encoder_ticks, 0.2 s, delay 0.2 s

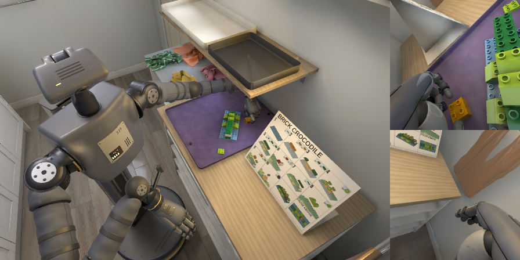R joints 64 36 -72 136 -141 101 -103, 419 -75 172, 0 0 -100, 99 15 0, 96, tips 15 -12 123, 21 106 124, 4 106 125, -13 107 122, -28 104 102. L joints 9 58 19 49 85 -86 -87, 394 654 21, 0 0 -100, -74 67 0, 25, tips 16 -19 106, 16 -75 108, 6 -44 74, -10 -40 66, -21 -39 59. Torso joints 720. Base. Camera 676 -265 976, -40 54 -74, 85 53 -7
2778,2459,1231,3595,447,3194,875,96,15,-12,123,21,106,124,4,106,125,-13,107,122,-28,104,102,2145,2713,2266,2603,3018,1067,1054,25,16,-19,106,16,-75,108,6,-44,74,-10,-40,66,-21,-39,59,720,0,0,2048

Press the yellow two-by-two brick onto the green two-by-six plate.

2778,2459,1231,3595,446,3194,875,96,15,-12,123,21,106,124,4,106,125,-13,107,122,-28,104,102,2155,2705,2257,2583,3011,1077,1036,17,17,-23,106,17,-66,108,6,-44,74,-10,-40,66,-21,-39,59,720,0,0,2048
